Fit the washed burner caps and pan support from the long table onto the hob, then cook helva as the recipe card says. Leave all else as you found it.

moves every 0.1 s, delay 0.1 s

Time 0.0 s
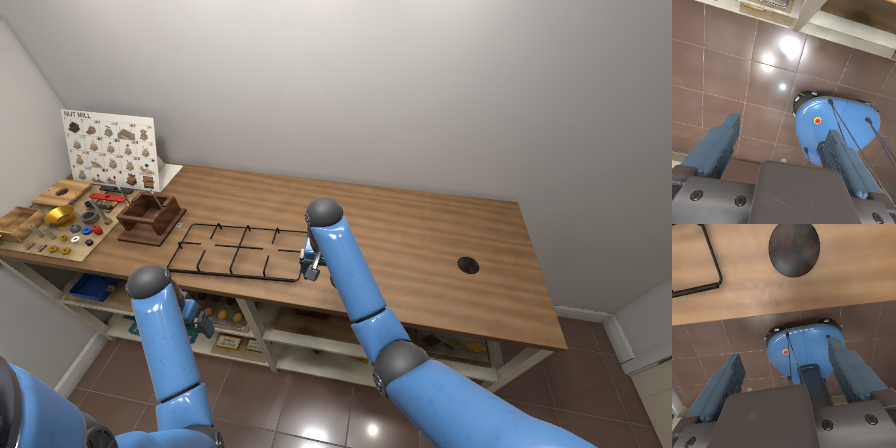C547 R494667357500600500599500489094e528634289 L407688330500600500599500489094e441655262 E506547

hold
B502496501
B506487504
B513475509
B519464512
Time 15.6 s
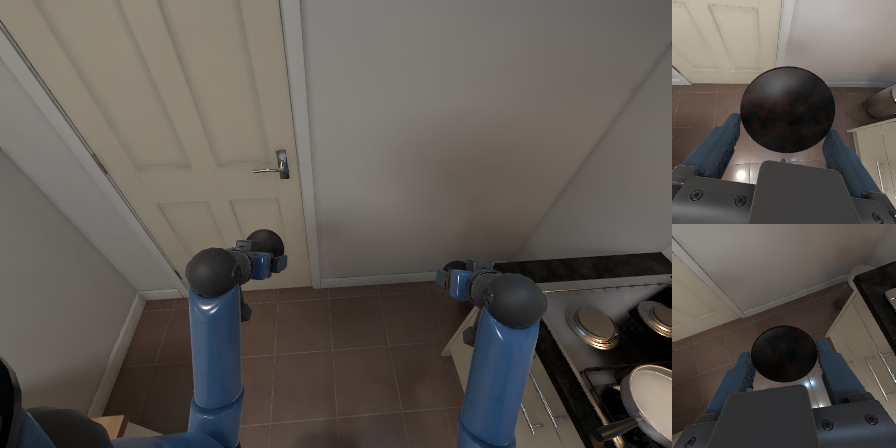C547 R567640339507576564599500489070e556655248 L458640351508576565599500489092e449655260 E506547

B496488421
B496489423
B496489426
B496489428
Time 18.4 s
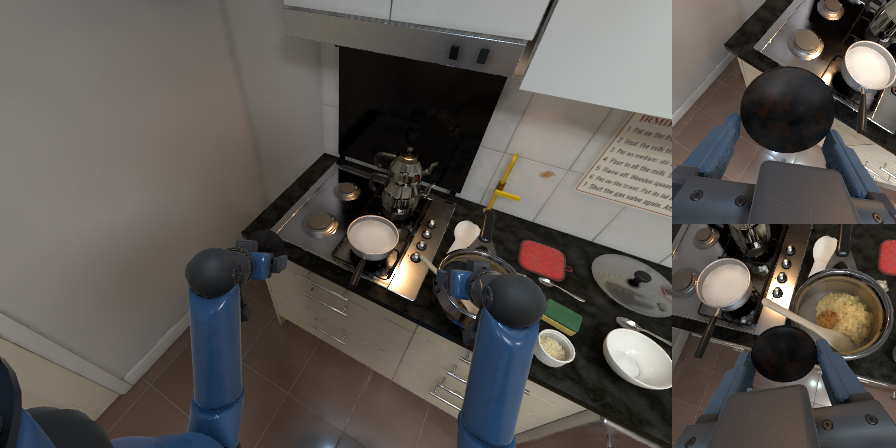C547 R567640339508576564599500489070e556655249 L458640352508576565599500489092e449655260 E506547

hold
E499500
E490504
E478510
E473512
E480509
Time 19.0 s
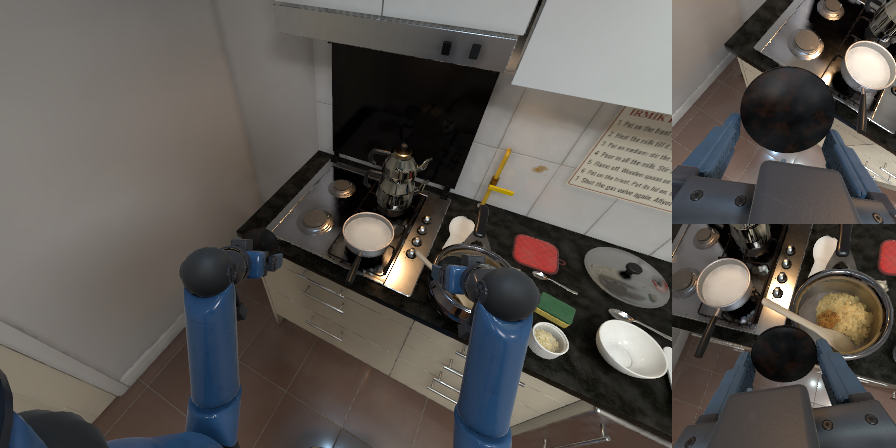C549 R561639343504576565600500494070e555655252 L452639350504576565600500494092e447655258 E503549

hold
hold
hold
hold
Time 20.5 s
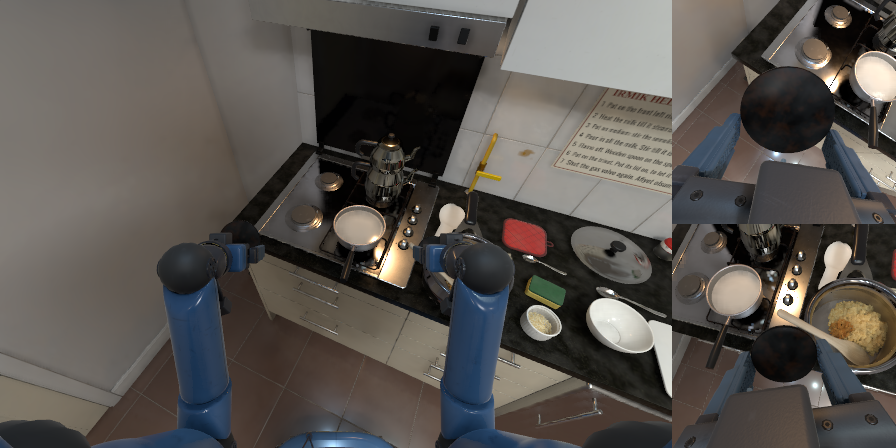C550 R555639346501576565600500499070e554654255 L446639347501576565600500499092e446654256 E500550

B528522505
B530524505
B533525506
B535527506
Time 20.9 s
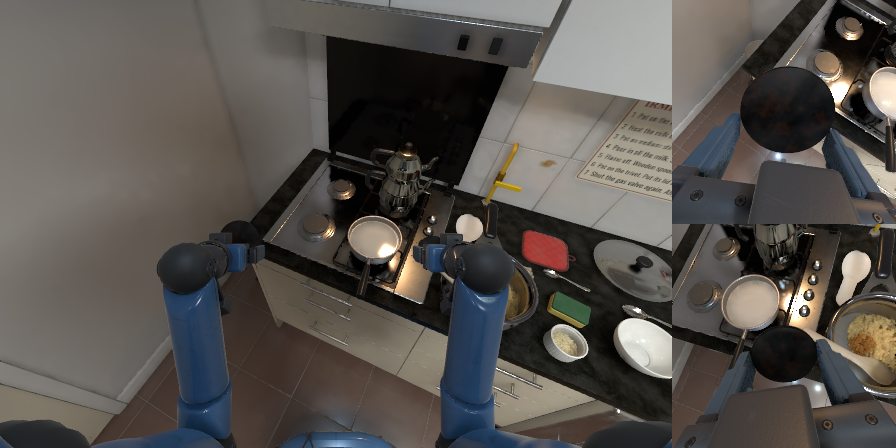C550 R555639346501576565600500499070e554654256 L446639347501576566600500499092e446654256 E500550

B536528506
B537529506
B539530507
B540531507
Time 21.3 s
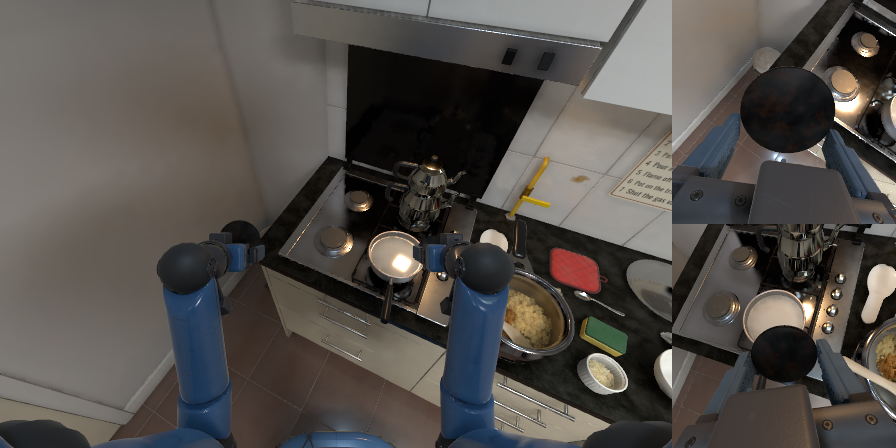C550 R555639346501576565600500499070e554654255 L446639347501576565600500499092e446654256 E500550

B539531507
B539531507
B539530507
B539530506
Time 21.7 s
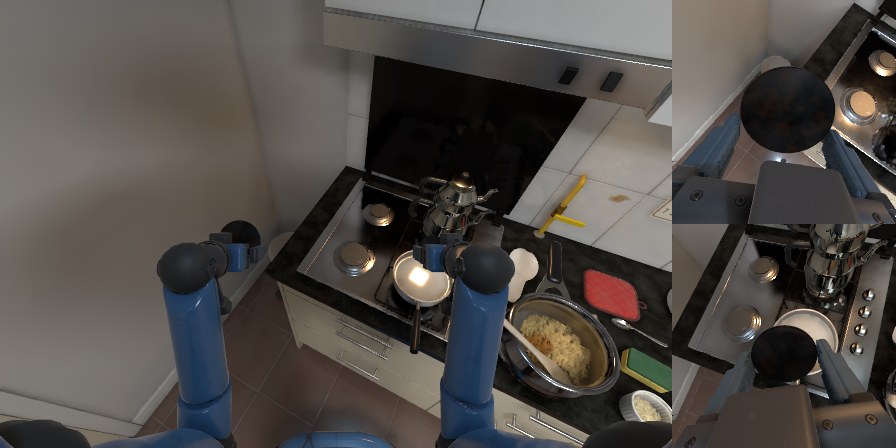C550 R556639346501576565600499499070e554654255 L446639347501576565600500499092e446654256 E500550

B538529506
B537528506
B535527506
B533526506
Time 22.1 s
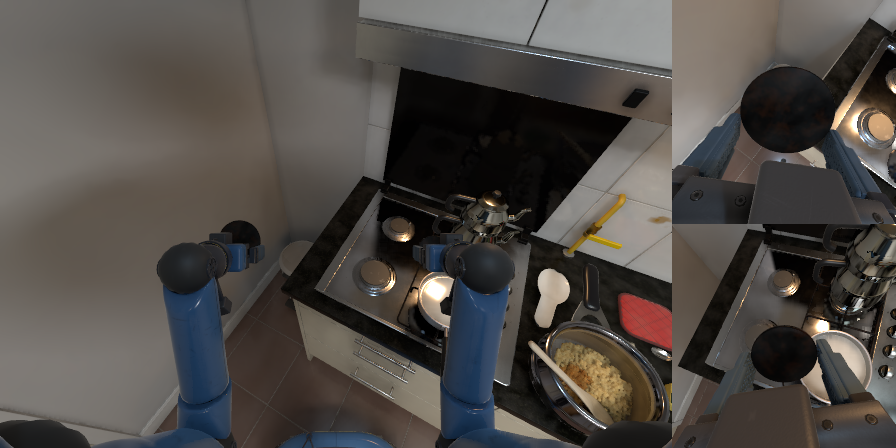C550 R555639346501576565600500499070e554654255 L446639347501576565600500499092e446654255 E500550

B531524505
B529522505
B526520505
B523518504
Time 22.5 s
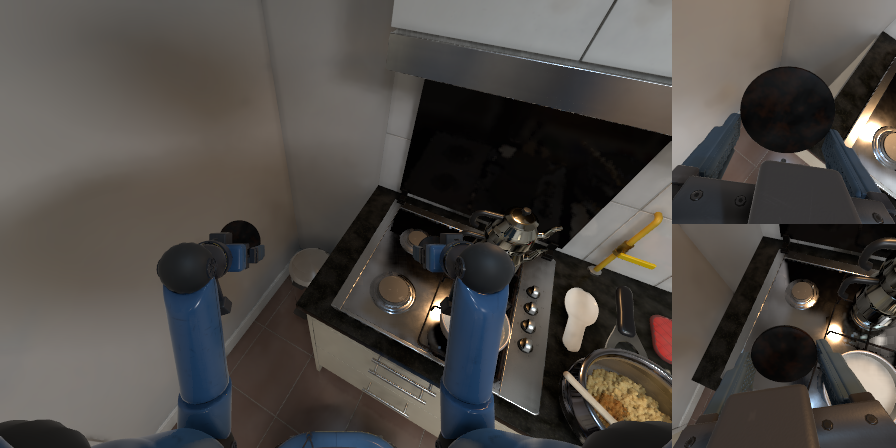C550 R556639346501576565600499499070e554654255 L446639347501576565600500499092e446654255 E500550

B520516503
B517513503
B514511502
B511508502
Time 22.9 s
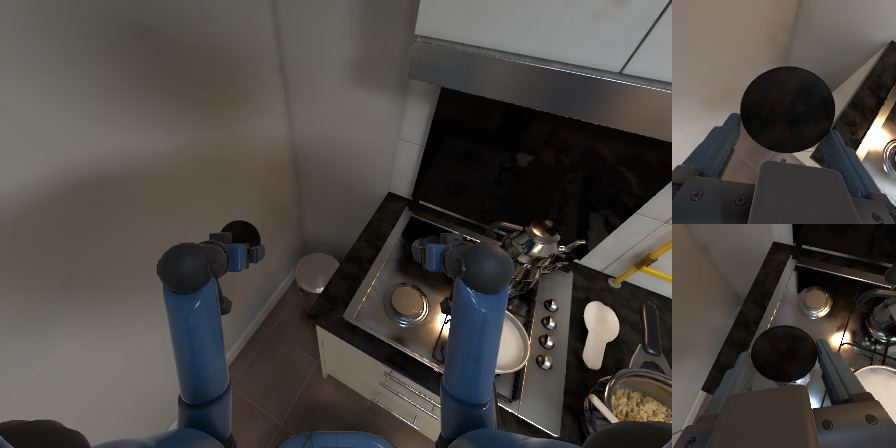C550 R556639346501576565600499499070e555654255 L446639347501576565600500499092e446654255 E500550

B507505501
B503502501
hold
hold
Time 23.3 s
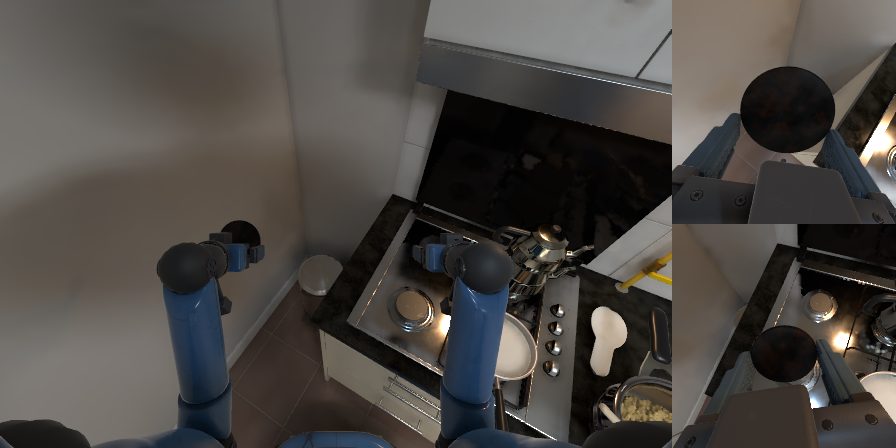C550 R555639346501576565600499499070e554654255 L446639347501576565600500499092e446654255 E500550

hold
hold
hold
hold
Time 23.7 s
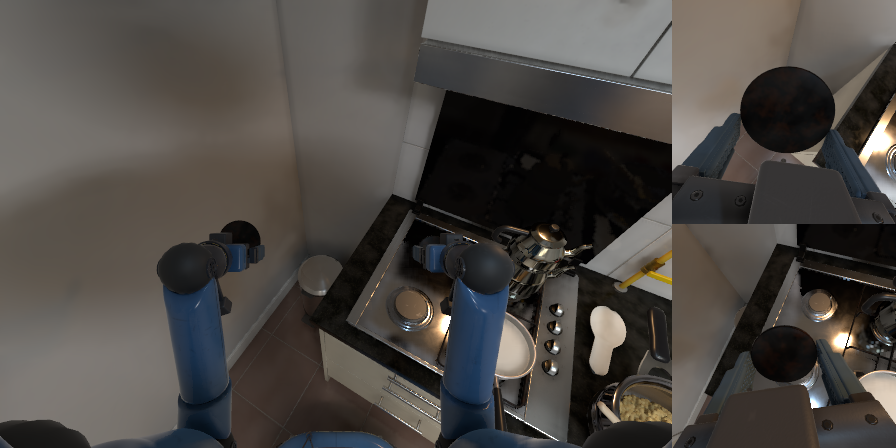C550 R555639346501576565600500499070e554654255 L446639347501576565600500499092e446654256 E500550

R500503500e500503500 L500503500e500503500
R500510499e500511500 L500510499e500511500
R501518499e500518500 L501517499e500518500
R500523499e500521498 L500522499e500521498
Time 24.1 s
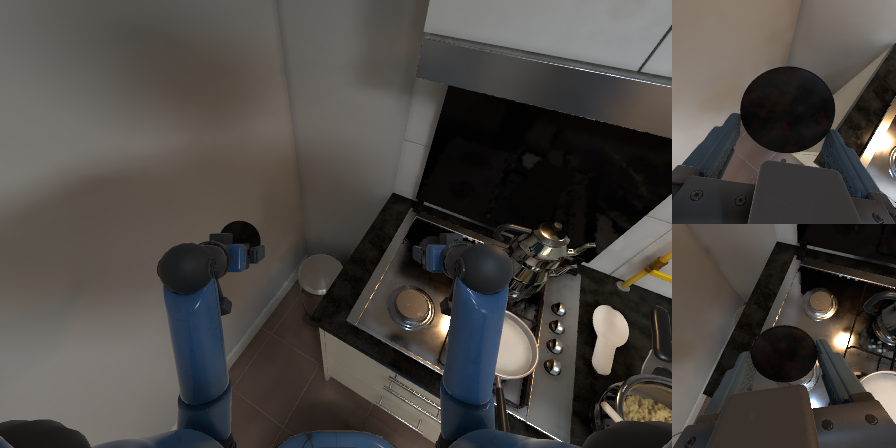C550 R555639346501576565600500499070e554654255 L446639347501576565600500499092e446654255 E500550

R500525500e500521496 L500525500e500521496
R500523500e500521497 L500523500e500521497
R500517500e500520502 L500517500e500520502
R500509500e500516507 L500509500e500516507
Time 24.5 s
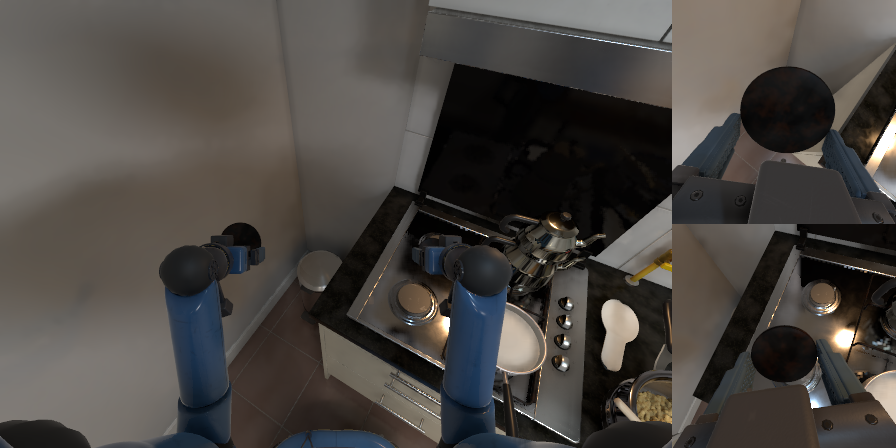C550 R555640346501576565600500499070e554654254 L446640347501576565600500499092e446654254 E500550

hold
hold
R500499499 L500499499
hold
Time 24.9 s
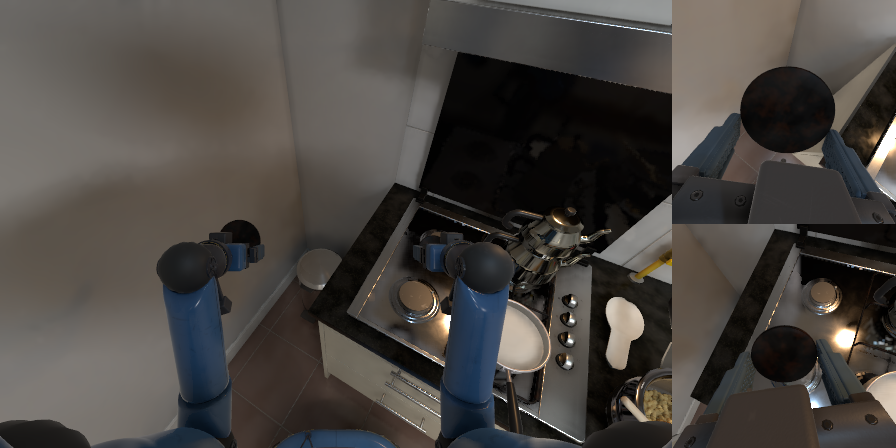C550 R555639346501576565600500499070e554654255 L446639347501576565600500499092e446654256 E500550

hold
R507506510498501500500
R517514526494502500500
R524519536492502501500
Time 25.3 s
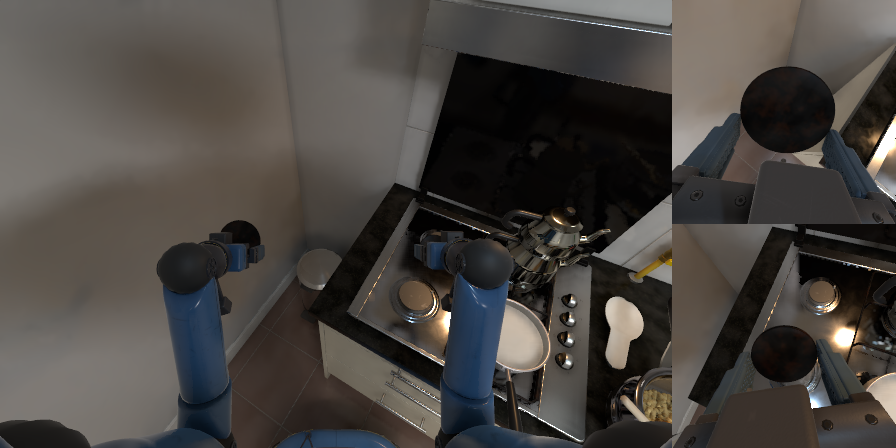C550 R559642352501579562600500498070e555653261 L446639347501576566600500499092e446654256 E500550

R526521538492502501500
R526521537492503500500
R526520536492503500500
R525519535492502500500
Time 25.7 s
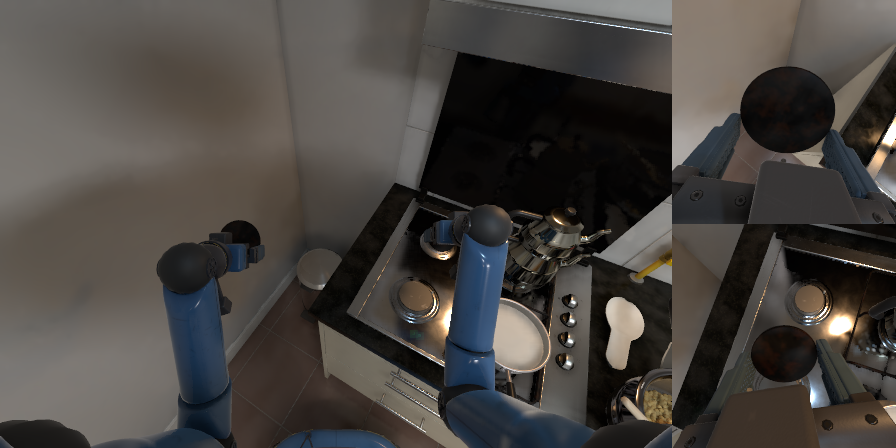C550 R570651368502586551600500494070e559649275 L446639347501576565600500499092e446654256 E500550

R525519535492502500500
R525520537492503500500
R525520537492503500500
R518514527495502500500
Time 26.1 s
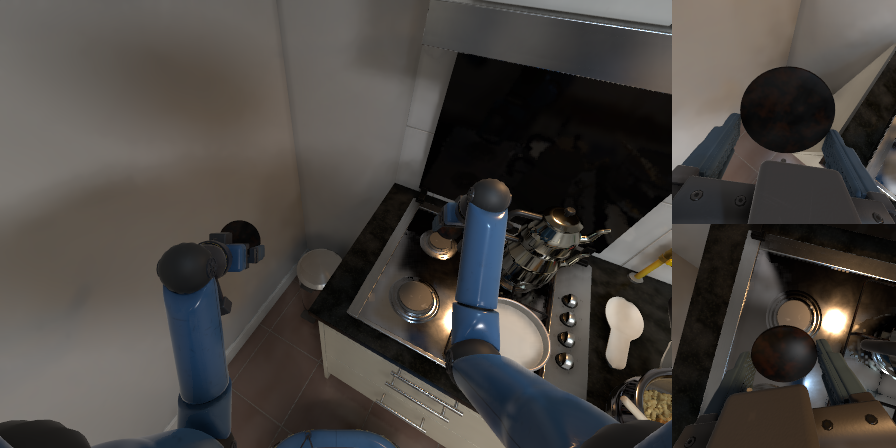C550 R581660384504592539600500491070e564641291 L446639347501576565600500499092e446654256 E500550

R508506511498501500500
hold
hold
hold
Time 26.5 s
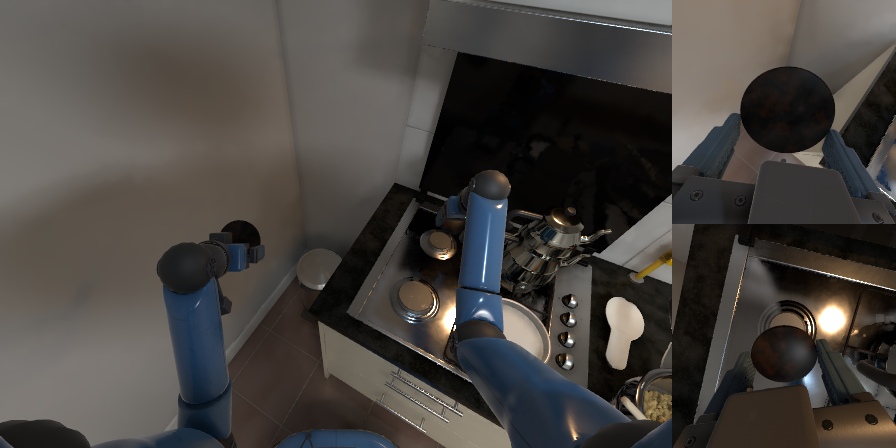C550 R583662387504593537599500490070e565639293 L446639347501576565600500499092e446654256 E500550

R500499500
R501503502498500500500
R501517506492500501500
R501530510486500502500
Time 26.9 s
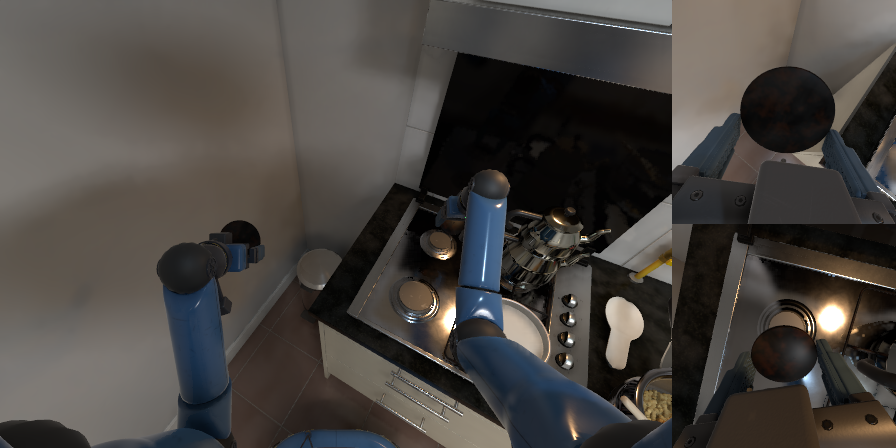C550 R584665388503595532599500490070e566637296 L446639347501576565600500499092e446654256 E500550

R502534511483500502500
R502533511483500501500
R501529509486500501500
R501525506488500501500
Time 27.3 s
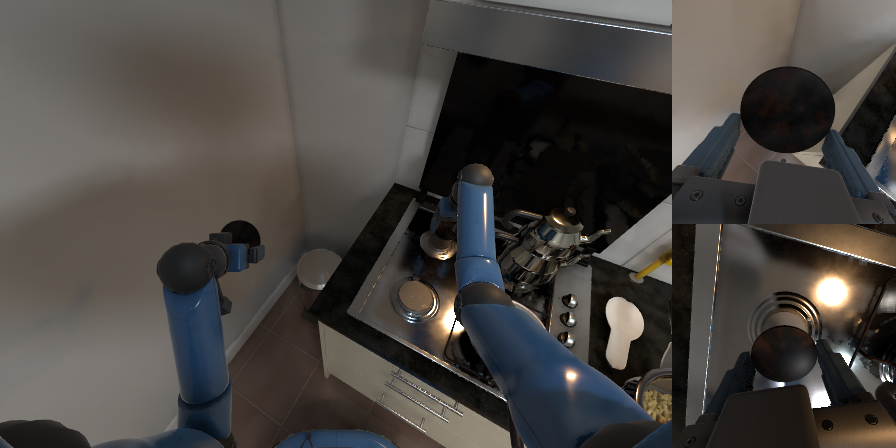C550 R584680393501600508599500490070e568624310 L446639347501576565600500499092e446654255 E500550

R500523503492500501500
R500521501
R500518499499500500500
R500512499
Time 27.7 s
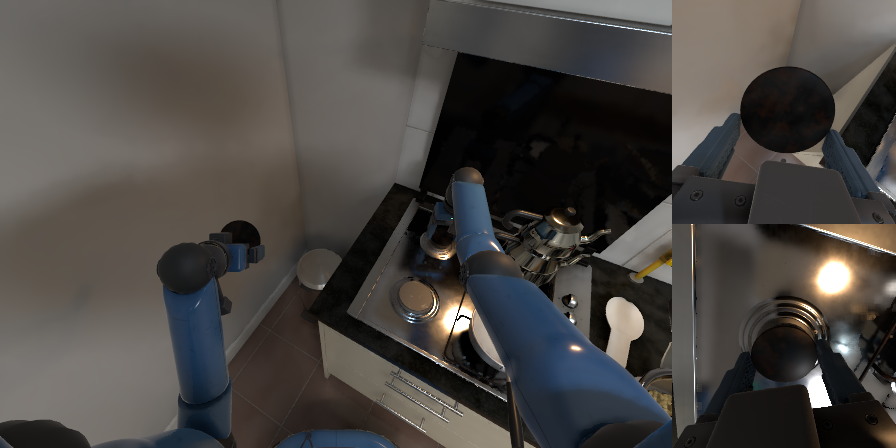C550 R585689394500600500599500490070e569615317 L446639347501576565600500499092e446654256 E500550

R500506499
hold
R500500500
hold
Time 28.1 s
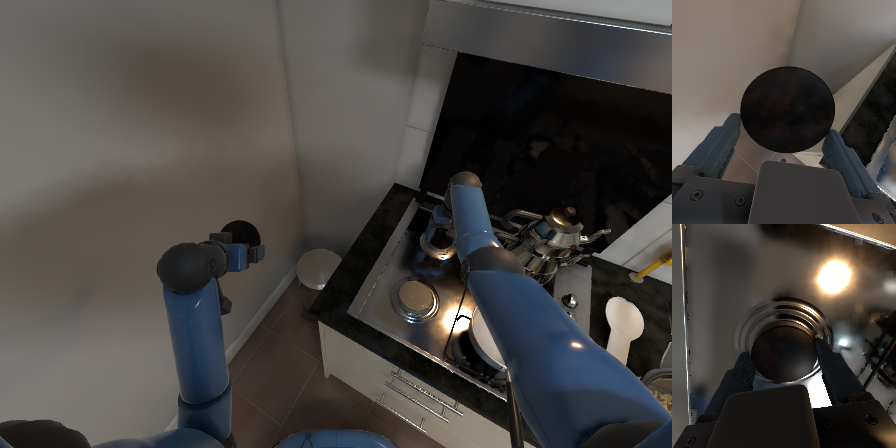C550 R585691394500600500599500490070e569614317 L446639347501576565600500499092e446654256 E500550

R500499500500500500516
R500500500
hold
hold
hold
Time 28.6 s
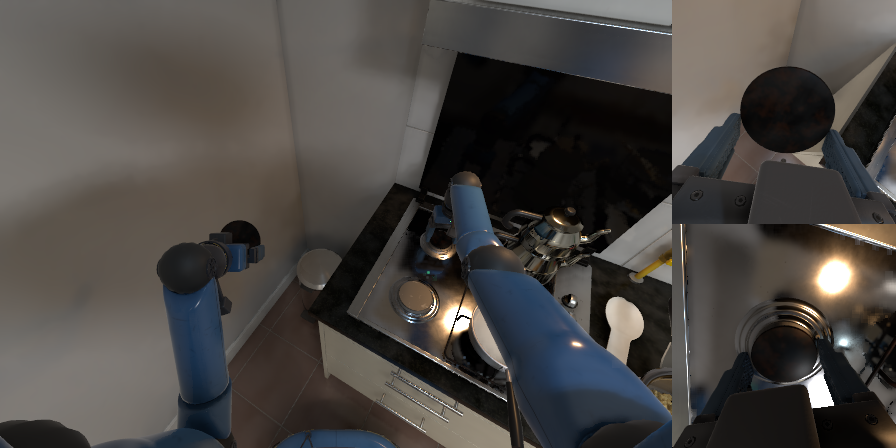C550 R585691394500600500599500490086e569613318 L446639347501576565600500499092e446654256 E500550

hold
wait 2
R499482497 L517503499499502500500
R498465493 L535507498497504501500
R497462488502501499500 L542508496497504501500
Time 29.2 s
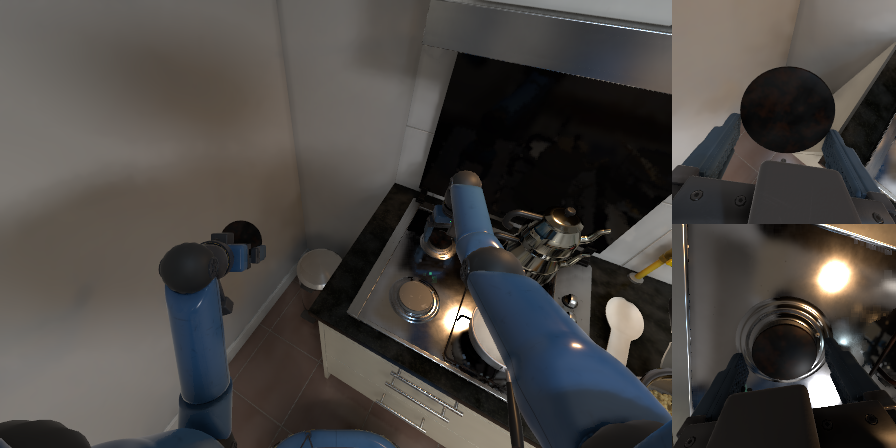C550 R584686393500600500599500490086e569618314 L451640347502577564600500497092e447654255 E500550

R494467483504503499500 L541507496497504500500
R490472478506504498500 L539508497496505500500
R487475474508505497500 L540508497496505501500
R485476470510505497500 L542509497497505501500
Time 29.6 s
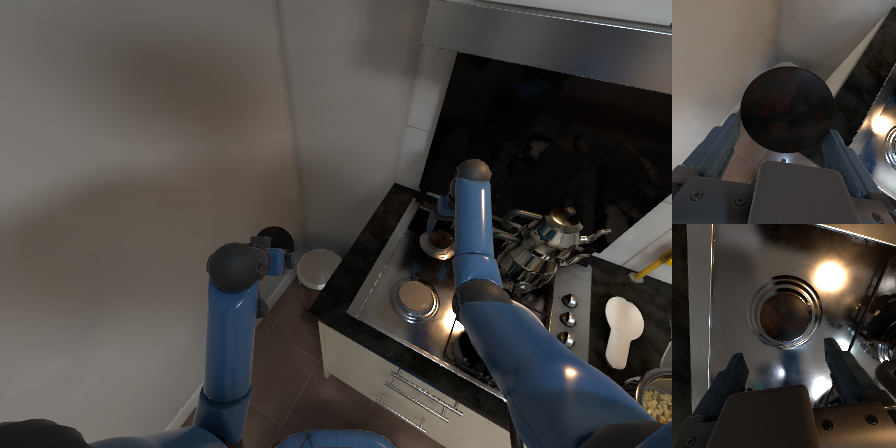C550 R581672386503600508599498485086e564632302 L468644346504580560600501491092e450654258 E500550

R483475467511506497500 L544509497497505500500
R482474465512507497500 L547509497496505500500
R483474464513508496500 L549509496496505500500
R486475464512507496500 L549510496496506501500
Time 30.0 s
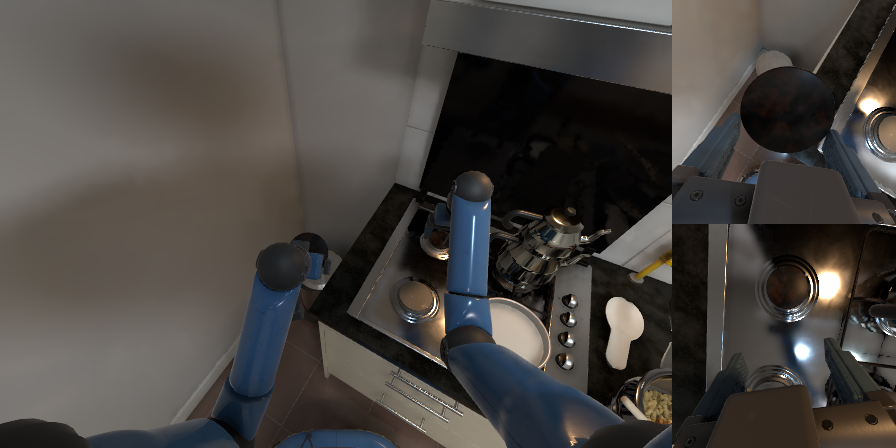C550 R574661371510596525597497475086e559645285 L489648345508583555599502484092e457653261 E500550

R492476465511507496500 L549510497496506501500
R499478467511507497500 L548509497496505500500
R508480469510506497500 L548509497496505500500
R516482471509505497500 L549510497495506500500
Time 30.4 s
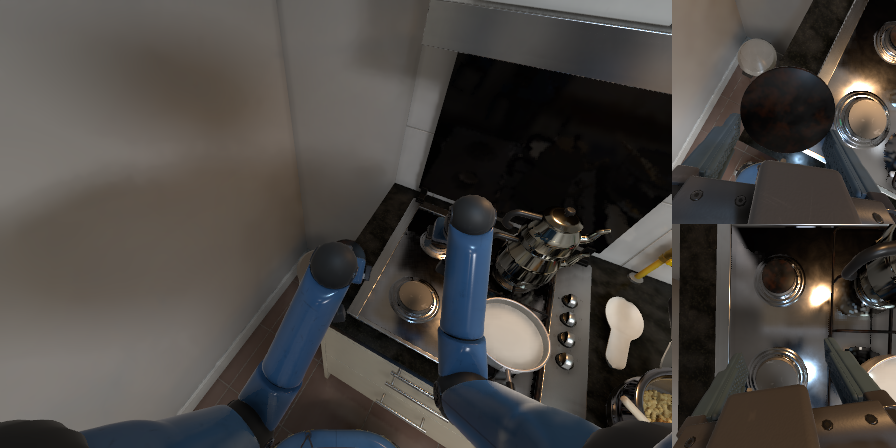C550 R571650357518590541594497465086e556651271 L510653343510587549597502476092e465650266 E500550

R526485473508505497500 L549510496495506501500
R534488474508505498500 L548509496496505501500
R540490475507504498500 L548509497496505500500
R543490476507504498500 L548509497496505500500
